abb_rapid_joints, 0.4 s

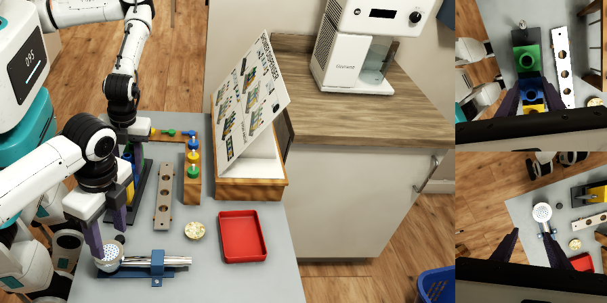R joints 109 77 -97 126 -80 96 -102, 345 -324 1013, 0 0 -100, 47 88 0, 60. L joints 100 9 -107 109 95 -72 2, 337 -16 909, 0 0 -100, 99 -10 0, 46. Torso joints 385. Base. Camera 481 -769 1638, 13 75 -65, 99 -8 10
T_ROB_R: MoveAbsJ [108.7,76.8,-97.5,126.2,-80.3,96.2,-102.4], vmax, fine, tool0;
T_ROB_R: g_MoveTo 59.6;
T_ROB_L: MoveAbsJ [100.3,9.0,-107.3,109.0,94.8,-71.8,1.8], vmax, fine, tool0;
T_ROB_L: g_MoveTo 46.0;
Set_torso [385.2];
Set_base [0.0,0.0,0.0];

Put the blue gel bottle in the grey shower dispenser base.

T_ROB_R: MoveAbsJ [108.6,76.5,-97.5,126.1,-80.3,96.0,-102.2], vmax, fine, tool0;
T_ROB_L: MoveAbsJ [100.5,9.1,-107.2,109.0,95.0,-72.0,1.8], vmax, fine, tool0;
T_ROB_L: g_MoveTo 56.0;
Set_base [-0.1,0.0,0.0];
